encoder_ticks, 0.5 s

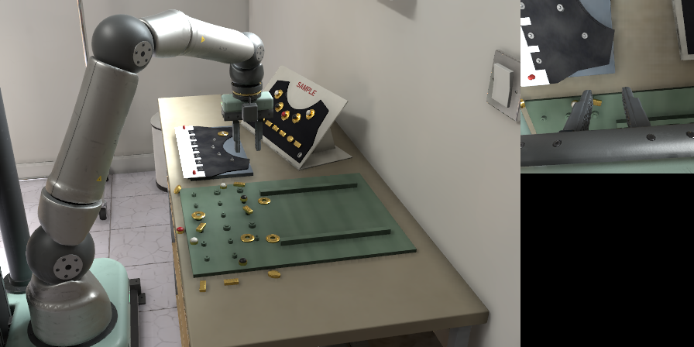R joints -18 19 26 93 -9 70 -44, 433 310 86, 0 0 -100, 100 0 0, 37. Torso joints 320. Camera 213 -959 671, 17 87 -45, 98 -19 0
1844,2262,2342,3111,1948,2839,1544,37,320

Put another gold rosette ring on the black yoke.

1980,2177,2302,3241,1992,2784,1367,37,320
